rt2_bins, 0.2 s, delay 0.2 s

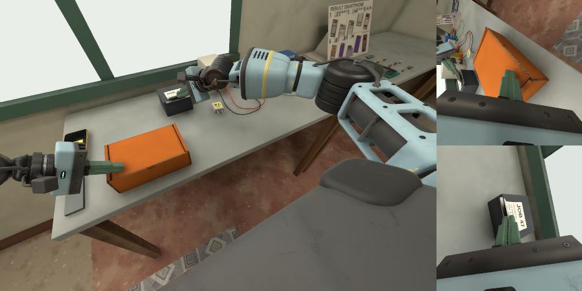R 750 -173 105, 68 45 -58, 65 -1 76, 0. L 535 87 82, 5 -79 -61, -28 57 -77, 0. Base. Camera 203 -37 447, 57 -31 -76, -48 -88 0

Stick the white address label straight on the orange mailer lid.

0 130 128 143 128 128 128 255 128 128 128 128 128 128 254 128 128 128
